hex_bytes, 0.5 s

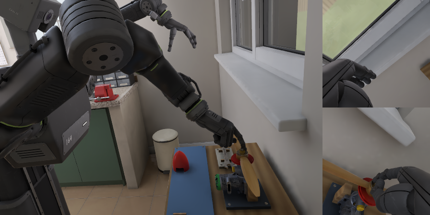R 123 315 522, 5 100 -2, 89 -5 -46, 0, tips 27 65 79, 27 89 103, 4 34 54, -8 32 49, -18 31 46. L 74 62 904, 0 100 0, -100 0 5, 81, tips 13 10 103, 18 -89 104, 3 -90 105, -11 -90 102, -24 -88 86. Base. Camera 448, -5 31 95, 99 15 0

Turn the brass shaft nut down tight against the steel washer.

77774B7F0800800800FFF8008008008027F380C80080080080080080080080080080C8087FA800800800000800800800800800800800800800800800800800800800800800800
